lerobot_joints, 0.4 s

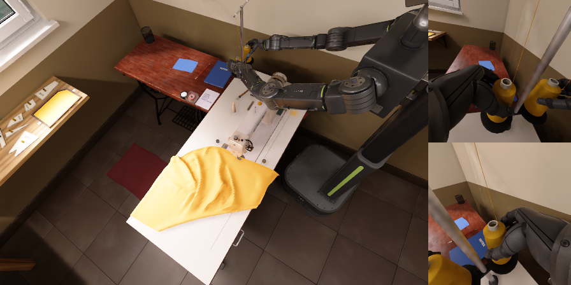R joints 53 -1 -49 33 -7 -27 114, 758 -30 955, 50 58 -65, 76 -65 1, 58, tips 12 4 105, 17 75 105, 3 75 106, -11 75 102, -23 76 91. L joints 59 18 -76 44 56 -12 74, 736 82 955, 29 -71 -64, -93 -36 -1, 57, tips 13 -4 105, 18 -74 106, 3 -74 106, -10 -75 102, -23 -75 92. Torso joints 851. Base. Camera -3 812 1945, 41 -24 -88, -69 -71 -12
{"right_j1.pos": 53.2, "right_j2.pos": -1.3, "right_j3.pos": -48.5, "right_j4.pos": 33.2, "right_j5.pos": -6.6, "right_j6.pos": -27.1, "right_j7.pos": 114.1, "right_grip.pos": 72, "right_thumb_x.pos": 12.5, "right_thumb_y.pos": 3.6, "right_thumb_z.pos": 104.8, "right_index_x.pos": 17.4, "right_index_y.pos": 74.5, "right_index_z.pos": 105.5, "right_middle_x.pos": 2.9, "right_middle_y.pos": 74.8, "right_middle_z.pos": 105.6, "right_ring_x.pos": -10.6, "right_ring_y.pos": 75.0, "right_ring_z.pos": 102.5, "right_little_x.pos": -22.9, "right_little_y.pos": 76.1, "right_little_z.pos": 91.3, "left_j1.pos": 58.8, "left_j2.pos": 17.5, "left_j3.pos": -75.6, "left_j4.pos": 43.6, "left_j5.pos": 55.8, "left_j6.pos": -11.7, "left_j7.pos": 73.9, "left_grip.pos": 71, "left_thumb_x.pos": 12.7, "left_thumb_y.pos": -4.0, "left_thumb_z.pos": 104.7, "left_index_x.pos": 17.6, "left_index_y.pos": -74.0, "left_index_z.pos": 105.5, "left_middle_x.pos": 3.2, "left_middle_y.pos": -74.1, "left_middle_z.pos": 105.6, "left_ring_x.pos": -10.5, "left_ring_y.pos": -74.5, "left_ring_z.pos": 102.2, "left_little_x.pos": -23.2, "left_little_y.pos": -74.9, "left_little_z.pos": 91.6, "t1.pos": 851.1, "forward.pos": 0.0, "left.pos": 0.0, "turn_left.pos": 0.0}

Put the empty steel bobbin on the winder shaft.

{"right_j1.pos": 35.4, "right_j2.pos": 10.4, "right_j3.pos": -41.4, "right_j4.pos": 54.5, "right_j5.pos": -14.6, "right_j6.pos": -17.3, "right_j7.pos": 119.4, "right_grip.pos": 79, "right_thumb_x.pos": 12.6, "right_thumb_y.pos": 1.3, "right_thumb_z.pos": 104.8, "right_index_x.pos": 17.4, "right_index_y.pos": 77.1, "right_index_z.pos": 105.4, "right_middle_x.pos": 2.9, "right_middle_y.pos": 77.1, "right_middle_z.pos": 105.6, "right_ring_x.pos": -10.6, "right_ring_y.pos": 77.7, "right_ring_z.pos": 102.4, "right_little_x.pos": -23.0, "right_little_y.pos": 78.6, "right_little_z.pos": 90.3, "left_j1.pos": 58.4, "left_j2.pos": 27.4, "left_j3.pos": -73.5, "left_j4.pos": 58.2, "left_j5.pos": 53.5, "left_j6.pos": -16.8, "left_j7.pos": 75.9, "left_grip.pos": 79, "left_thumb_x.pos": 13.0, "left_thumb_y.pos": -0.9, "left_thumb_z.pos": 104.7, "left_index_x.pos": 17.6, "left_index_y.pos": -77.8, "left_index_z.pos": 105.5, "left_middle_x.pos": 3.2, "left_middle_y.pos": -77.9, "left_middle_z.pos": 105.6, "left_ring_x.pos": -10.5, "left_ring_y.pos": -78.5, "left_ring_z.pos": 102.2, "left_little_x.pos": -23.2, "left_little_y.pos": -79.4, "left_little_z.pos": 90.0, "t1.pos": 851.1, "forward.pos": 0.0, "left.pos": -0.1, "turn_left.pos": 0.0}
